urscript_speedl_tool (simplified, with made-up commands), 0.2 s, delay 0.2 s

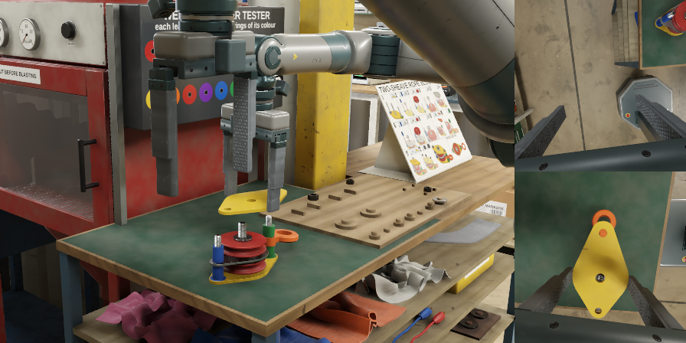R -6 336 1121, -3 100 3, 71 4 -70, 99. L -57 192 738, 0 100 0, 58 0 81, 128. Base. Camera 474, 0 25 97, 100 -2 0

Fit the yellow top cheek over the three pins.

right: speedl(in_tool([-0.056, 0.004, 0.004, -0.07, -0.02, 0.04]), a=5)
right: rq_move(75)
left: speedl(in_tool([0.000, 0.000, 0.000, 0.00, 0.00, 0.00]), a=5)
left: rq_move(0)
set_base([0.000, 0.000, 0.00])
